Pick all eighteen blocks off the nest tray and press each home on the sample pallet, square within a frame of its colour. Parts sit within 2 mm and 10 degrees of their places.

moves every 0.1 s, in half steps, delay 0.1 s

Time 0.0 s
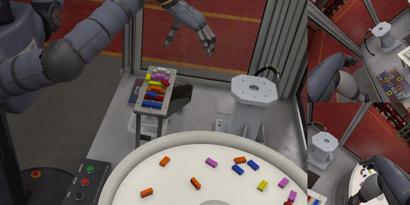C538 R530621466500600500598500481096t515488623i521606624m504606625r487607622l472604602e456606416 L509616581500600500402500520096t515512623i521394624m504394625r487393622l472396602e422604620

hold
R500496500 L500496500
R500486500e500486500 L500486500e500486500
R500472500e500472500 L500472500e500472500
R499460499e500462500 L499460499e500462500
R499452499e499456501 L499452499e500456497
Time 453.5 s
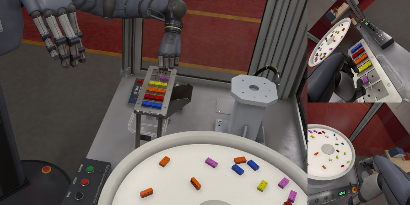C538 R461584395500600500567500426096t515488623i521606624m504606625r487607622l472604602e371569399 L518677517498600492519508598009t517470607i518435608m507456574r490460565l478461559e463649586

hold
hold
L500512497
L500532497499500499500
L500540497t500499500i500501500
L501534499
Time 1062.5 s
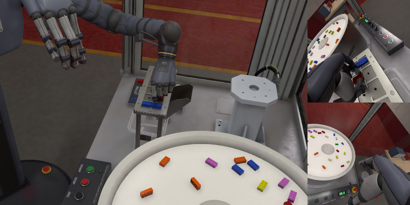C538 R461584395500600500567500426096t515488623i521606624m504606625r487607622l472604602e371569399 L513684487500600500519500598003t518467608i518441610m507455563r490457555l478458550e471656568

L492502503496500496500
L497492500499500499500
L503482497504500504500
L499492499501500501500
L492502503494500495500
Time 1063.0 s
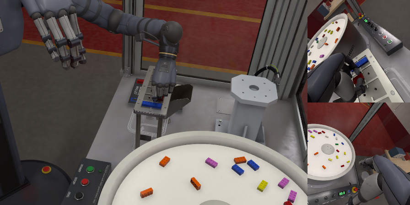C538 R461584395500600500567500426096t515488623i521606624m504606625r487607622l472604602e371569399 L513684487498600502519499598003t518467608i518442610m507455563r490457555l478458550e472655567

L497492500498500496500
L503482497504500504500
L499492499501500501500
L492502503496500496500
L497492500499500499500
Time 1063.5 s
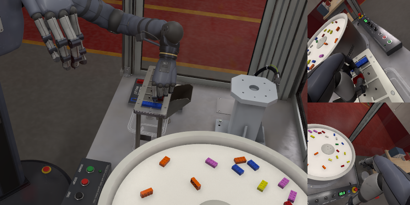C538 R461584395500600500567500426096t515488623i521606624m504606625r487607622l472604602e371569399 L513684487498600501519499598003t518467608i518442610m507455563r490457555l478458550e472655568

L503482497504500504500
L499492499501500501500
L492502503494500495500
L497492500500500497500
L503482497506500505500
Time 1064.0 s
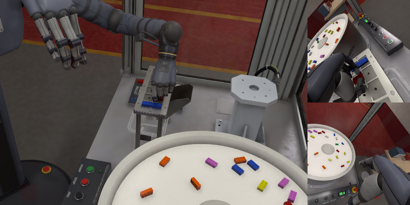C538 R461584395500600500567500426096t515488623i521606624m504606625r487607622l472604602e371569399 L513684487500600499519501598003t518467608i518441610m507455563r490457555l478458550e471656569

L499492499501500501500
L492502503494500495500
L497492500498500496500
L503482497504500504500
L499492499501500501500
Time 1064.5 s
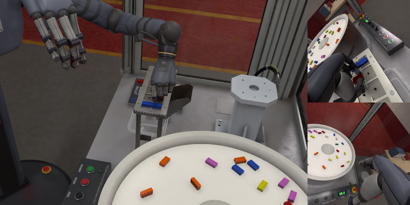C538 R461584395500600500567500426096t515488623i521606624m504606625r487607622l472604602e371569399 L513684487500600500519500598003t518467608i518441610m507455563r490457555l478458550e472655569

L492502503496500496500
L497492500499500499500
L503484497504500504500
L499492499501500501500
L492502503494500495500
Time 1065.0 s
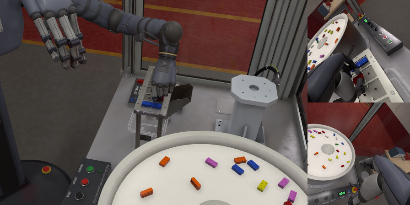C538 R461584395500600500567500426096t515488623i521606624m504606625r487607622l472604602e371569399 L513684487498600501519499598003t518467608i518442610m507455563r490457555l478458550e472655568

L497492500499500499500
L503484497506500505500
L499492499501500501500
L492502503495500493500
L497492500500500497500
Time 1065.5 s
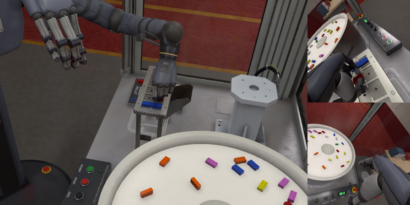C538 R461584395500600500567500426096t515488623i521606624m504606625r487607622l472604602e371569399 L513684487498600501519499598003t518467608i518442610m507455563r490457555l478458550e472655568

L503484497506500505500
L499492499501500501500
L492502503494500495500
L497492500497500497500
L503484497504500504500
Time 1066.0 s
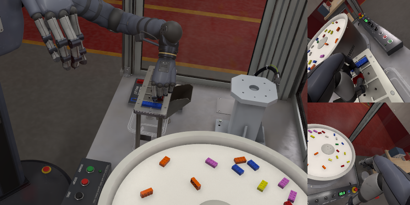C538 R461584395500600500567500426096t515488623i521606624m504606625r487607622l472604602e371569399 L513684487500600500519500598003t518467608i518441610m507455563r490457555l478458550e472655569

L499492499501500501500
L492502503496500496500
L497492500499500499500
L503484497504500504500
L499492499501500501500
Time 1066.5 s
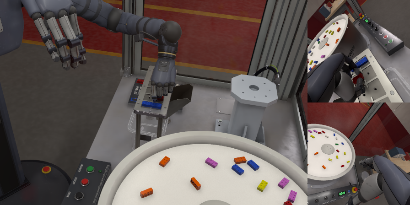C538 R461584395500600500567500426096t515488623i521606624m504606625r487607622l472604602e371569399 L513684487500600500519500598003t518467608i518441610m507455563r490457555l478458550e472655569

L492502503497500495500
L497494500499500499500
L503484497504500504500
L499492499501500501500
L492502503494500495500
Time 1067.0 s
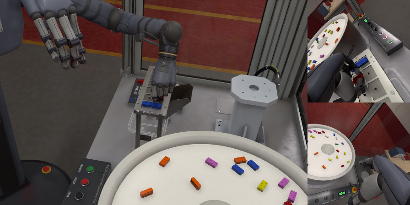C538 R461584395500600500567500426096t515488623i521606624m504606625r487607622l472604602e371569399 L513684487498600502519499598003t518467608i518442610m507455563r490457555l478458550e473654568

L497494500499500499500
L503484497506500505500
L499492499501500501500
L492502503494500495500
L497494500499500499500
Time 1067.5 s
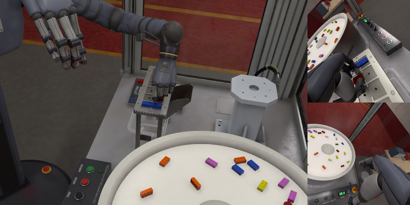C538 R461584395500600500567500426096t515488623i521606624m504606625r487607622l472604602e371569399 L513684487498600501519499598003t518467608i518442610m507455563r490457555l478458550e473654568

L503484497506500505500
L499492499501500501500
L492502503494500495500
L497494500497500497500
L503484497504500504500
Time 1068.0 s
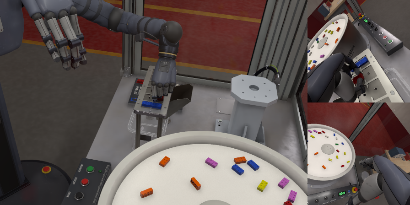C538 R461584395500600500567500426096t515488623i521606624m504606625r487607622l472604602e371569399 L513684487500600499519501598003t518466608i518441610m507455563r490457555l478458550e472655570

L499492499501500501500
L493502502497500495500e492498517
L497494500499500499500
L503484497505500507500
L499494499501500501500
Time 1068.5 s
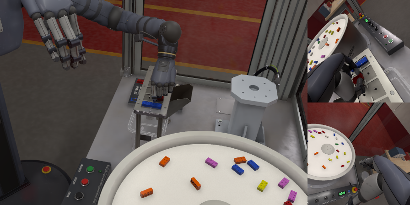C538 R461584395500600500567500426096t515488623i521606624m504606625r487607622l472604602e371569399 L513684487500600500519500598003t518467608i518441610m507455563r490457555l478458550e472654570

L492502503495500493500
L497494500497500497500
L503484497505500507500
L499492499501500501500
L492502503495500493500
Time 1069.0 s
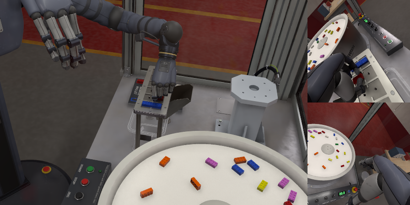C538 R461584395500600500567500426096t515488623i521606624m504606625r487607622l472604602e371569399 L513684487498600501519499598003t518467608i518442610m507455563r490457555l478458550e473653569

L497494500500500497500
L504482496505500507500
L503486497502500504500
L499490499497500497500
L497492500
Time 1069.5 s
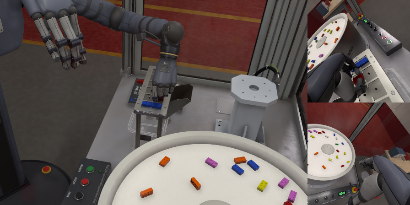C538 R461584395500600500567500426096t515488623i521606624m504606625r487607622l472604602e371569399 L513684487497600502519499598003t518467608i518442610m507455563r490457555l478458550e474653569

hold
hold
L493500499498500496500
L490504499497500495500
L497494497501500501500
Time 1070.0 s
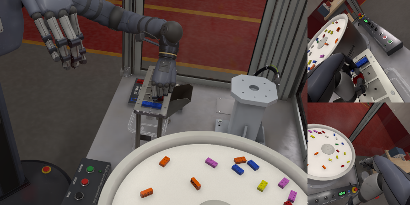C538 R461584395500600500567500426096t515488623i521606624m504606625r487607622l472604602e371569399 L513684487500600500519500598003t518467608i518442610m507455563r490457555l478458550e473653570

L503484494506500508500
L497492497500500503500
L492502500494500495500
L496494499499500499500
L503484494506500505500
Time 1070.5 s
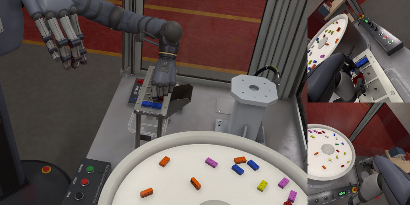C538 R461584395500600500567500426096t515488623i521606624m504606625r487607622l472604602e371569399 L513684487500600499519501598003t518467608i518442610m507455563r490457555l478458550e472653570

L497492497501500501500
L490500499494500492500
L496492499497500497500
L501484496505500507500
L497492497503500503500
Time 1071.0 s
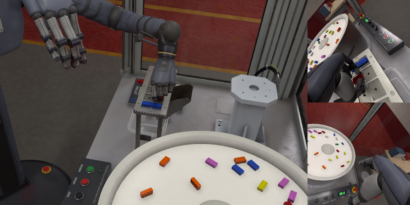C538 R461584395500600500567500426096t515488623i521606624m504606625r487607622l472604602e371569399 L513684487500600500519500598003t518467608i518442610m507455563r490457555l478458550e473653570

L490500499495500493500
L494492497497500497500
L501484496505500507500
L496492496501500501500
L490498499495500493500
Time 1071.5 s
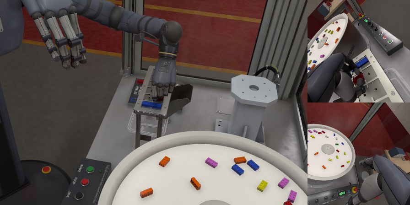C538 R461584395500600500567500426096t515488623i521606624m504606625r487607622l472604602e371569399 L513684487498600502519499598003t518467608i518442610m507455563r490457555l478458550e474653569

L494492497499500499500
L501484496505500507500
L496490496501500501500
L490498499495500493500
L494492497497500497500
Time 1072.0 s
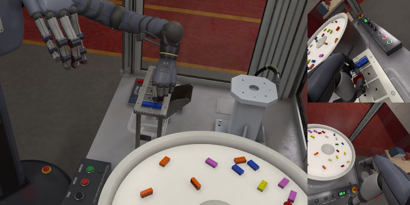C538 R461584395500600500567500426096t515488623i521606624m504606625r487607622l472604602e371569399 L513684487498600502519499598003t518467609i518442610m507455563r490457555l478458550e474653569

L501484496503500505500e515488489
L496492496500500503500e507490501
L490498499495500493500
L494492497499500499500
L500484494505500507500
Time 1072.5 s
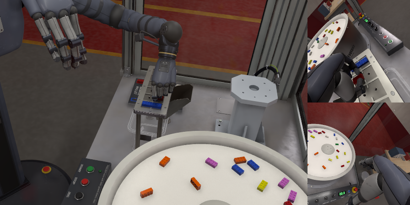C538 R461584395500600500567500426096t515488623i521606624m504606625r487607622l472604602e371569399 L513684487500600500519500598003t518467608i518442610m507455563r490457555l478458550e473652571

L496490496501500501500
L490496499495500493500
L490502502500500500500t502481488i503514492r499500500
L503494500505500507500t502482490
L506496500503500505500t499501503i499499504m500501512r500503511l501503509
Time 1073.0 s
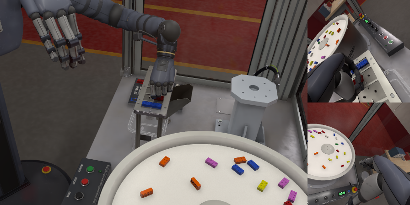C538 R460584395500600500567500426096t515488623i521606624m504606625r487607622l472604602e371569399 L512683487500600500519500598000t519459604i520450604m507455563r490457555l478458550e473651571

L503502500500500500500t499498502
Lt500497498i500503499m500500508r500501508
Lt502486491i503512492m500500499r500499499l500499500
Lt503485490i503513491r500500498l501500498
L500484503493500499500t502489493i502509494l501500498
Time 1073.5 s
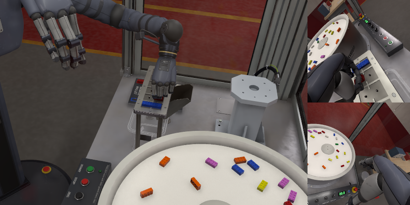C538 R461584395500600500567500426096t515488623i521606624m504606625r487607622l472604602e371569399 L512682487498600501519499598000t517459606i519449607m507457573r490459565l479461559e474651570

L502464507484500499500t501500498i500497498m499500501r500500501l501500500
L500466508484500499500t500510501i498487500m499500502r500500502l500500502
Lt500513501i498485501m500500502r500500502
L499498501m500500502
Ll500500501
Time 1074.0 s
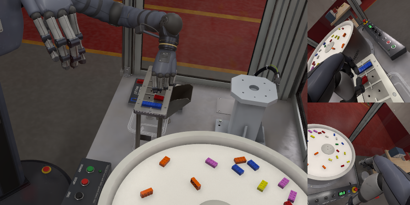C538 R461584395500600500567500426096t515488623i521606624m504606625r487607622l472604602e371569399 L512677488499600492519508598004t517467606i518439607m506457573r490460565l479461559e473651573

Lt500501500
hold
L500504500503500500500
L503522497514500496500
L505536494521500495500
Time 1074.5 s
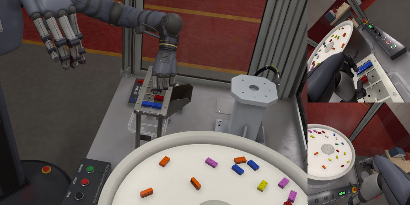C538 R461584395500600500567500426096t515488623i521606624m504606625r487607622l472604602e371569399 L513677488498600493519507598011t517472606i517434608m506457574r490460566l479461560e473651573

L505536494514500496500
L501528499500500500500
L500522503487500502500
L499514504483500504500
L499508504
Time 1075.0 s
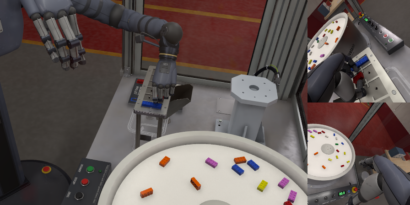C538 R461584394500600500567500426096t515488623i521606624m504606625r487607622l472604602e371569399 L514685487500600499519501598011t517472606i517434608m506457574r490460566l479461560e473652571

L499508501497500500500
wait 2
Lt500499500i500501501
hold
Lt500495500i500504501
hold
